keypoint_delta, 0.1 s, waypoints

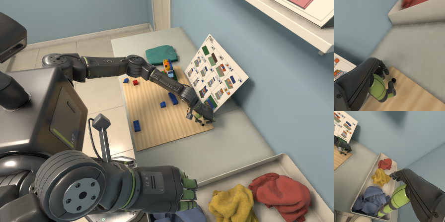R -21 406 84, 0 100 0, 99 0 16, 96, tips 15 -12 123, 21 106 124, 4 106 125, -13 107 122, -28 104 102. L 178 784 499, -1 100 0, -99 -1 14, 11, tips 18 -28 107, 17 -65 108, 7 -43 74, -10 -40 66, -22 -39 60. Base. Camera 820, -2 80 60, 100 3 0

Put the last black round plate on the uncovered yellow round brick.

R500500500500500500500500500 L500503500t500501500i500500500m500499499r500500500l500500500 B500499500
